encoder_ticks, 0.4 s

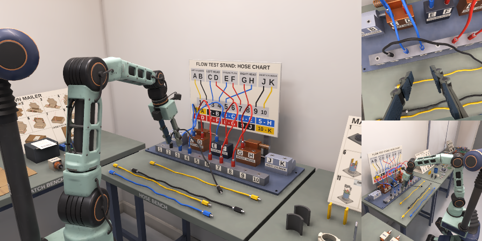R joints -25 8 -9 99 -5 55 16, 527 123 130, 32 -1 -95, 4 -100 2, 47. Torso joints 138. Base. Camera -341 -709 572, 71 64 -29, 66 -75 -4
1760,2137,1943,3180,1989,2676,2231,47,138,0,0,2048

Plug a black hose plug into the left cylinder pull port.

1926,2270,1918,2972,2050,3022,1753,47,138,0,0,2048
